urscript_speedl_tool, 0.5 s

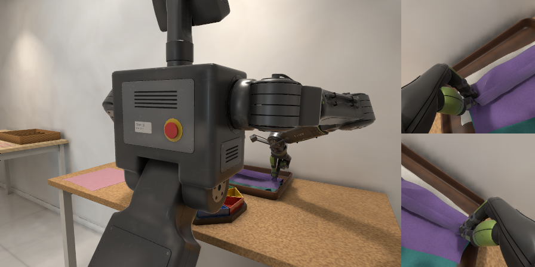R 329 328 1017, -4 99 11, 51 -7 86, 0, tips 15 42 125, 23 46 124, 6 51 127, -10 43 56, -22 42 51. L 170 329 1122, 12 99 0, -54 6 -84, 0, tips 14 -39 125, 24 -48 125, 7 -49 127, -10 -43 56, -22 -42 51. Base. Camera 386, 0 14 99, 100 -1 0

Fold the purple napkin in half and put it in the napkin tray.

speedl(in_tool([0.000, -0.023, -0.001, 0.00, 0.00, 0.00]), a=5) # right
rq_move(201) # right
set_thumb([-0.012, -0.103, 0.040]) # right
set_index([0.016, 0.066, 0.019]) # right
set_middle([0.006, 0.076, 0.024]) # right
set_ring([0.000, -0.003, 0.012]) # right
set_little([0.000, -0.004, 0.013]) # right
speedl(in_tool([0.000, 0.024, -0.001, 0.00, 0.00, 0.00]), a=5) # left
rq_move(204) # left
set_thumb([-0.010, 0.100, 0.041]) # left
set_index([0.015, -0.068, 0.019]) # left
set_middle([0.005, -0.072, 0.021]) # left
set_ring([0.001, 0.003, 0.012]) # left
set_little([0.001, 0.006, 0.015]) # left
set_base([0.000, 0.000, 0.000])
